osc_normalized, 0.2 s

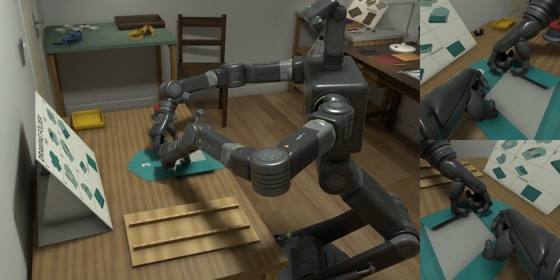R 559 99 20, -36 20 -91, 57 82 -4, 18, tips 15 24 106, 17 69 107, 6 44 74, -10 40 66, -22 39 60. L 524 169 20, -7 -41 -91, -100 8 3, 18, tips 16 -24 106, 17 -70 107, 6 -44 74, -10 -40 66, -22 -39 60. Base. Camera 294 1321 783, 9 -86 -50, -99 -11 2

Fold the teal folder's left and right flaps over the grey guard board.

[0.033, -0.066, 0.152, -0.040, -0.046, 0.013, 0.60, 0.000, 0.000, 0.000, 0.000, 0.000, 0.000, 0.000, 0.000, 0.000, 0.000, 0.000, 0.000, 0.000, 0.000, 0.000, -0.042, 0.048, 0.157, 0.060, -0.006, 0.003, 0.61, 0.000, 0.000, 0.000, 0.000, 0.000, 0.000, 0.000, 0.000, 0.000, 0.000, 0.000, 0.000, 0.000, 0.000, 0.000, 0.000, 0.000, 0.000]
